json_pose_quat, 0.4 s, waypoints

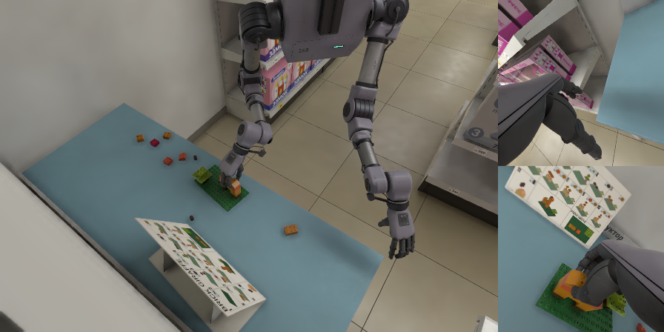R 291 -360 99, 2 -3 -100, 61 -79 4, 26, tips 14 27 124, 22 67 125, 5 67 125, -12 43 56, -28 40 51. L 622 139 103, 0 0 -100, -100 0 0, 96, tips 15 12 123, 26 -105 124, 5 -106 125, -16 -106 122, -40 -102 103. Base. Camera 1016 -359 1121, -61 5 -79, 14 99 -4
{"right": {"position": [0.291, -0.360, 0.099], "rotation": [0.018, 0.947, 0.320, 0.006], "gripper": 0.026, "thumb": [0.014, 0.027, 0.124], "index": [0.022, 0.067, 0.125], "middle": [0.005, 0.067, 0.125], "ring": [-0.012, 0.043, 0.056], "little": [-0.028, 0.040, 0.051]}, "left": {"position": [0.622, 0.139, 0.103], "rotation": [0.000, 0.707, -0.707, 0.000], "gripper": 0.096, "thumb": [0.015, 0.012, 0.123], "index": [0.026, -0.105, 0.124], "middle": [0.005, -0.106, 0.125], "ring": [-0.016, -0.106, 0.122], "little": [-0.040, -0.102, 0.103]}, "base": [0.000, 0.000, 0.000]}

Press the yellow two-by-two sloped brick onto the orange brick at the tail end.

{"right": {"position": [0.291, -0.360, 0.101], "rotation": [0.015, 0.946, 0.324, 0.004], "gripper": 0.028, "thumb": [0.014, 0.026, 0.124], "index": [0.022, 0.068, 0.125], "middle": [0.005, 0.069, 0.125], "ring": [-0.011, 0.041, 0.057], "little": [-0.027, 0.039, 0.052]}, "left": {"position": [0.621, 0.139, 0.102]}}
